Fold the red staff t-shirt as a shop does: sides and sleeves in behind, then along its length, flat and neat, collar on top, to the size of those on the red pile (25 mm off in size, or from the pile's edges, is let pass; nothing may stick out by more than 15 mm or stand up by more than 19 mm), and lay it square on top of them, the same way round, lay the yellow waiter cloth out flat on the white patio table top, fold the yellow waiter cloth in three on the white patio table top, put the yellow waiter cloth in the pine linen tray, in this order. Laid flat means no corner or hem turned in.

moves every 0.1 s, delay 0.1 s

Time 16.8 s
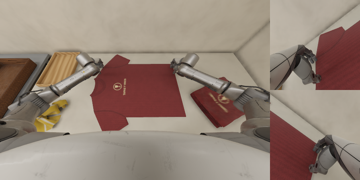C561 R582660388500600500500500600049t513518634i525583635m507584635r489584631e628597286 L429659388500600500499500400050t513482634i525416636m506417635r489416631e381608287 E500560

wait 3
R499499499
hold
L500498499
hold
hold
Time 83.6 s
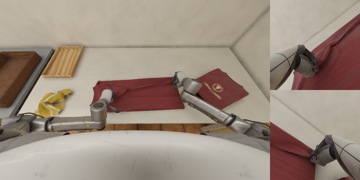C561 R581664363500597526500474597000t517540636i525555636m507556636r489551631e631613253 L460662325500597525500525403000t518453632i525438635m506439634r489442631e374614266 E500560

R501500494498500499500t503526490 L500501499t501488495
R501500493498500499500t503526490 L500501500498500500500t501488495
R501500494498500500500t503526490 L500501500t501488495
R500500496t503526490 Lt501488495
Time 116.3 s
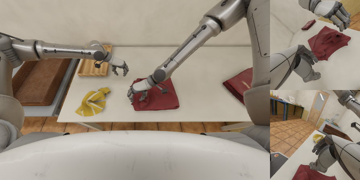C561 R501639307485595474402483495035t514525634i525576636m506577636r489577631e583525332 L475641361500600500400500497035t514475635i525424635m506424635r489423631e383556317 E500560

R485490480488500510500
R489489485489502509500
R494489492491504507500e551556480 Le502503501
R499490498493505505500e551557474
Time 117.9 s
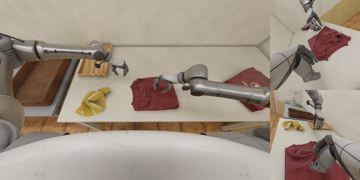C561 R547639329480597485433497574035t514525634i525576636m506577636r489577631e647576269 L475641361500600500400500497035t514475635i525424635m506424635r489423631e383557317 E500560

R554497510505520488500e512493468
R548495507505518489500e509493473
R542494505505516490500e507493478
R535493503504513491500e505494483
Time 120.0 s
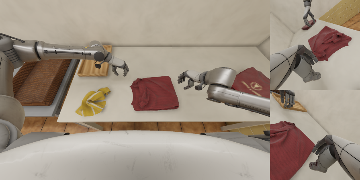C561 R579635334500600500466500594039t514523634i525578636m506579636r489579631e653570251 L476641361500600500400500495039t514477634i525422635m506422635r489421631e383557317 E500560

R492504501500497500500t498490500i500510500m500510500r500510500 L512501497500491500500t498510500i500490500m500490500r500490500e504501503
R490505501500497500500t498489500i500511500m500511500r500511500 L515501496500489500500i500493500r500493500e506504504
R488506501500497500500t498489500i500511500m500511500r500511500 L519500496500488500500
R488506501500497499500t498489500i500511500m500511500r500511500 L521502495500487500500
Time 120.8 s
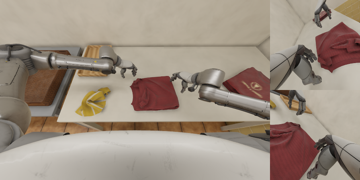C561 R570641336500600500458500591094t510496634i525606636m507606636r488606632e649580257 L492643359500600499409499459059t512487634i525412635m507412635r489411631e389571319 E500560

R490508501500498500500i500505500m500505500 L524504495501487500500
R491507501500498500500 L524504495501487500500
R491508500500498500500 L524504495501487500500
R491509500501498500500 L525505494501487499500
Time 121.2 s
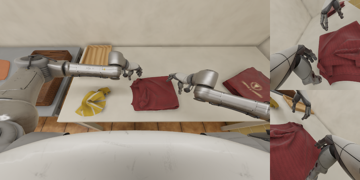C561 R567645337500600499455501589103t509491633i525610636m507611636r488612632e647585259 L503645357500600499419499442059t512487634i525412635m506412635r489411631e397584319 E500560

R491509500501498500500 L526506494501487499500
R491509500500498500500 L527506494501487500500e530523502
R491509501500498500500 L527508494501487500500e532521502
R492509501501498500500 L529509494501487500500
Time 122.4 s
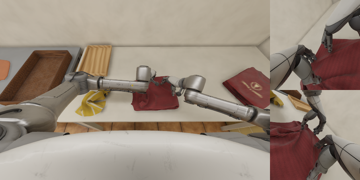C561 R560655338499600501451499587103t509491633i525609636m507611636r488612632e641595261 L529653353500600501450501414059t512487634i525412635m507412635r489411631e427605317 E500560

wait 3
L499499500
L498499500
hold
hold
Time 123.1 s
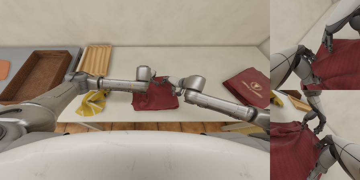C561 R560655338499600501451499587103t509491633i525609636m507611636r488612632e641595260 L529653353500600501450501414059t512487634i525412635m507412635r489411631e427605317 E500560

hold
R499505499
R499515500501499500500
R499521500
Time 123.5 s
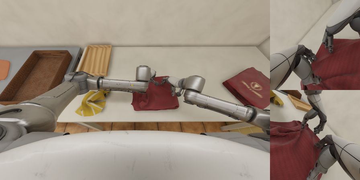C561 R560658338499600501450498587103t509491633i525609636m507611636r488612632e640597260 L529653353500600501450501414059t512487634i525412635m507412635r489411631e427605317 E500560

R499520499
R499514499
R499508499
R499504499
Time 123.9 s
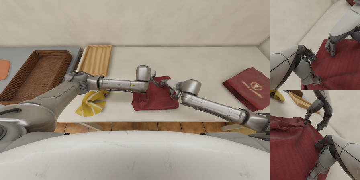C561 R560665338499600502450498587104t509490633i525610636m507611636r488612632e638601258 L529653353500600501450501414059t512487634i525412635m507412635r489411631e427605317 E500560

Rt500501500
R500502499i500502499
Ri500503499
R499502499t500502501
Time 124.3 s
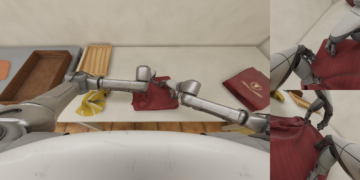C561 R560665339499600502450498587104t509490633i525610636m507611635r488612632e638601258 L529653353500600501450501414059t512487634i525412635m507412635r489411631e427605317 E500560

Rm500501500
Rt500503501
R499503499i500503499
Rt500503501
hold
Rt501504501i500502499
Rt500503501r500499500
Rt500506502i500498501m500498500r500496500
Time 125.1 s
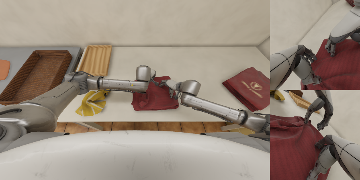C561 R560665339499600502450498587104t509490633i525611635m507611635r488612632e638601258 L529653353500600501450501414059t512487634i525412635m507412635r489411631e427605318 E500560

Rt500509502i500496501m500496500r500494500
Rt500507502i500498501m500497500
R500502498t500505501r500497500
Rr500498500
Rt500502500
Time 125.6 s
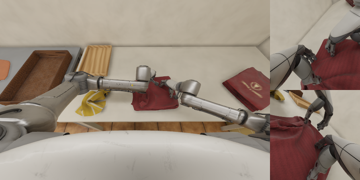C561 R560665339499600502450498587101t509493634i525610636m507610635r489606631e638601258 L529653353500600501450501414059t512487634i525412635m507412635r489411631e427605317 E500560

Ri500499500
Rr500499500 L499501499
L499503499
Rr500499500 L499506500
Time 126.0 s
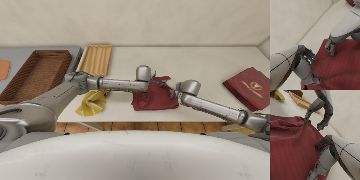C561 R560665339499600502450498587102t509492633i525611635m507610635r489605631e638601258 L529653353500600501450501414059t512487634i525412635m507412635r489411631e427605317 E500560

R499503499r500499500 L499508500500500499500
Rt500502501 L499511499
L499513499e500504497
R500503498 L498514499e500504497
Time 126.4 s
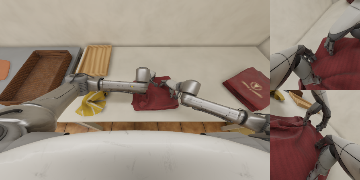C561 R560665339499600502450498587102t509491633i525611635m507610635r489604631e638601259 L529658353501600501450501414059t512487634i525412635m507412635r489411631e427607316 E500560

L495512499e497504496
L491511499e493504495
L487507500e489502496
L485504499e487501497
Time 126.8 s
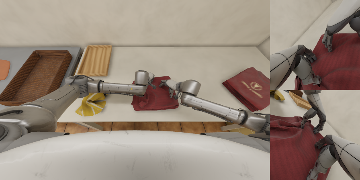C561 R560665339499600502450498587102t509492634i525611635m507610635r489604631e638601258 L526663353501600501450502414059t512487634i525412635m507412635r489411631e425609314 E500560

L484502499
L483501500
L483500500t500501499i499500500
L483500499
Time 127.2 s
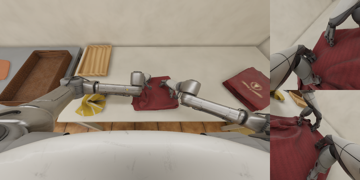C561 R560665339499600502450498587102t509492634i525611635m507610635r489604631e638601259 L520664353501600501450502414059t512486634i525411635m507412635r489411631e418608312 E500560

L484500499
L484500500
L484500500m500499500
L484500499e486495498
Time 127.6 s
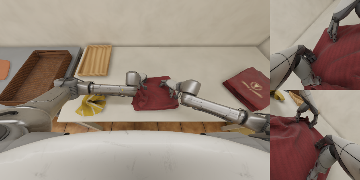C561 R560665339499600502450498587102t509492634i525611635m507610635r489604631e638601259 L513664353501600501450502414060t512487633i524411635m507411635r489411631e412608311 E500560

L483500499e486494498
L484500499e486496497
L484500499500500500500m500501500e487497496
L484500500t500500501i501501500e487497496
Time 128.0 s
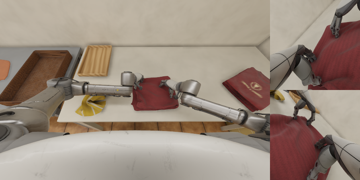C561 R560665339499600502450498587102t509492634i525611635m507610635r489604631e638601259 L506664353502600501449502414060t512487633i524411635m507410635r489411631e406606309 E500560

L483501500m499501500e487496496
L484501499m499501500
L484501499
L484501499
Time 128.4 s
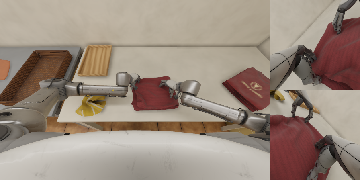C561 R560665339499600502450498587102t509492634i525611635m507610635r489604631e638601259 L500664353502600502449502414060t512487634i526411635m506411635r489411631e400605307 E500560

L483500500i499500500
L484500499
L484500499
L485498499
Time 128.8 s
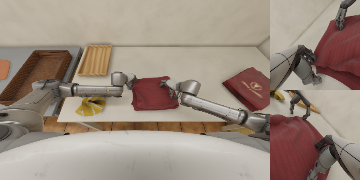C561 R560665339499600502450498587102t509492634i525611635m507610635r489604631e638601258 L493664353502600501449502414060t512487634i525411635m506411635r489411631e394603304 E500560

L486494499
L487492498
L488490497e489489500
L489489497
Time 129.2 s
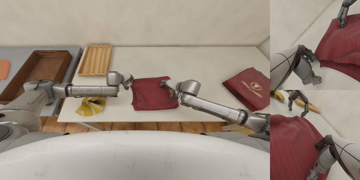C561 R560665339499600502450498587102t509492634i525611635m507610635r489604631e639601258 L487662353501600501450502414060t512487634i525411635m506411635r489411631e389600303 E500560

L490488496
L491488495
L491487495
L492487494
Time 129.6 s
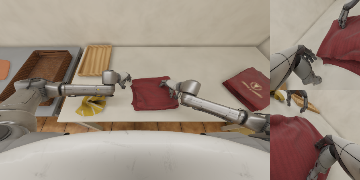C561 R560665339499600502450498587102t509492634i525611635m507610635r489604631e639601258 L483657351502600502450502414060t512487634i525411635m506411635r489411631e384596302 E500560

L494488493
L495489494
L496490495
L498492495
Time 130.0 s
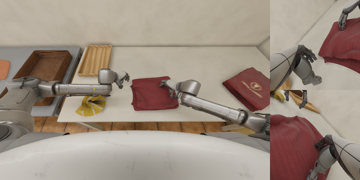C561 R560665339499600502450498587102t509492634i525611635m507610635r489604631e639601259 L480652349501600502450502414060t512487634i525411635m506411635r489411631e381593301 E500560

L499494496
L499496498
hold
hold
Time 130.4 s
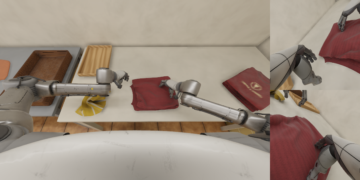C561 R560665339499600502450498587102t509492634i525611635m507610635r489604631e639601259 L480650348501600501450502414060t512487634i525411635m506411635r489411631e380593301 E500560

L500499499
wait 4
L502499498t500498500i500502500m500502500r500502500
L503499497t501496500i500505500m500505500r500505500
L505499496
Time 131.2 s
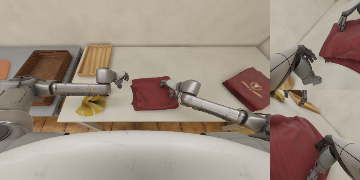C561 R560665339499600502450498587102t509492634i525611635m507610635r489604631e639601258 L480650347501600501450502414058t512486634i525412635m506412635r489412631e381593301 E500560

L508499495t501496500i500504500m500504500r500504500
L512498493t500497500m500501500e509503506
L514498491t501490498i500505499m500503499e511504507
L515498490t500499500i500501500m501500500
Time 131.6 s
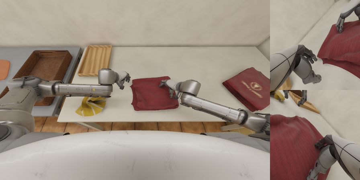C561 R560665339499600502450498587102t509492634i525611635m507610635r489604631e639601258 L484649345501600501450502414048t513482634i525417635m506417635r489417631e384595303 E500560

L517498489t500501500
L518498489
L518498489i500499500
L518499489
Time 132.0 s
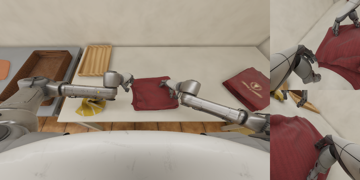C561 R560665339499600502450498587102t509492634i525611635m507610635r489604631e639601258 L491649341501600501450502414047t513481634i525418635m507417635r489417631e391599305 E500560

L518499489
L517499489
L517499489e517506507
L517499489
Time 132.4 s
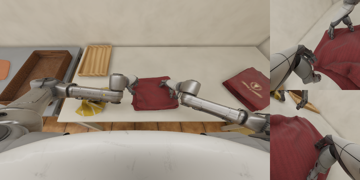C561 R560665339499600502450498587102t509492634i525611635m507610635r489604631e638601259 L499649336501600501450502414047t513481634i525417635m507417635r489417631e398603307 E500560

L517499489
L517500489
L517500489
L517500489
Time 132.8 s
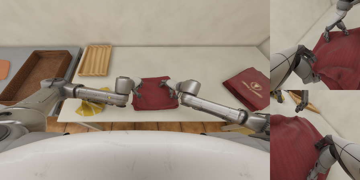C561 R560665339499600502450498587102t509492634i525611635m507610635r489604631e638601259 L507649332501600501450502414047t513481634i525417635m507417635r489417631e406607309 E500560

L517500489
L517500489
L517501489e520504504
L517502489
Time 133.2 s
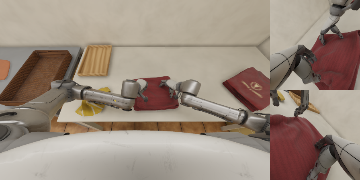C561 R560665339499600502450498587102t509492634i525611635m507610635r489604631e638601259 L515649327501600501450502414047t513481634i525417635m507417635r489417631e414610310 E500560

L517503489
L516504489
L516505489
L516505489
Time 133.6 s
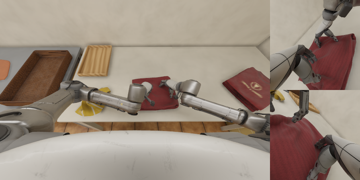C561 R560665339499600502450498587102t509492634i525611635m507610635r489604631e638601259 L522651323501600501450502414047t513481634i525417635m507417635r489417631e422614309 E500560

L516506490
L513510491
L510514493e511505497
L507516495
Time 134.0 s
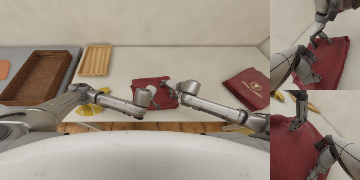C561 R560665339499600502450498587102t509492634i525611635m507610635r489604631e638601259 L529655319501600501450502414047t513481634i525417635m507417635r489417631e428617307 E500560

L503517497
L496517497500500500500
L490515498
L484509499
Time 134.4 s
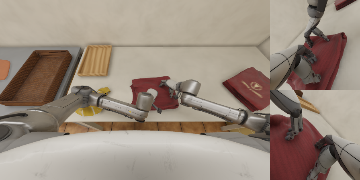C561 R560665339499600502450498587102t509492634i525611635m507610635r489604631e638601259 L529662317501600501450502414047t513481634i525417635m507417635r489417631e427619304 E500560

L480504499e481497498
L479502498e480495499
L479501499m499501500
L478500499
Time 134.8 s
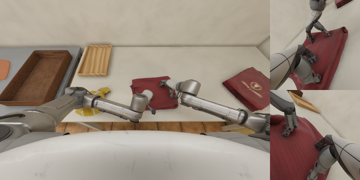C561 R560665339499600502450498587102t509492634i525611635m507610635r489604631e638601259 L521664317501600502450502414047t514480634i525417635m507417635r489417631e418618303 E500560

L478501499
L479501499t500502500i500501500
L478501499t499503500
L478500499t499504500e479492497
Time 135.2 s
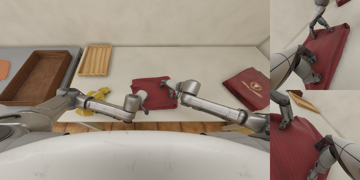C561 R560665339499600502450498587102t509492634i525611635m507610635r489604631e638601259 L512664317501600502450502414045t514479634i525417635m506417635r489417631e409617301 E500560

L478501499e479492498
L478501499e479493496
R500502498 L478501499e480493494
L479501498t499503501e480492493
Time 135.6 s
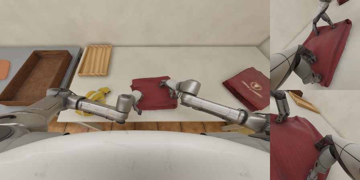C561 R560665339499600502450498587102t509492634i525611635m507610635r489604631e638601259 L503664317501600502450502414048t513481634i525417635m506417635r489417631e400613299 E500560

L479501498t500501500e480492493
R500503498 L479499499t500499500e480491494
L480497501t500498500
L482493503t500498500
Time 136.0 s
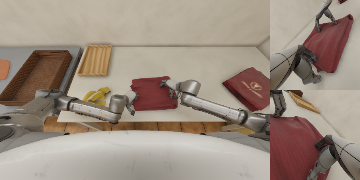C561 R560665339499600502450498587102t509492634i525611635m507610635r489604631e638601259 L494664317501600501450502414049t513483634i525418635m506417635r489417631e391610296 E500560

L483489504
L485487506
L487487507
L488487509
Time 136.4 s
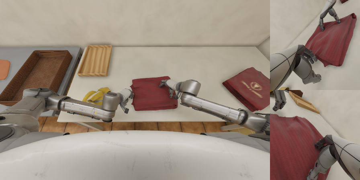C561 R560665339499600502450498587102t509492634i525611635m507610635r489604631e639601259 L487660319501600501450502414047t513481634i525418635m506418635r489417631e385604295 E500560

L489486510e489482506
L490486511e491482507
L492486513e493483507
L494487512e495485507
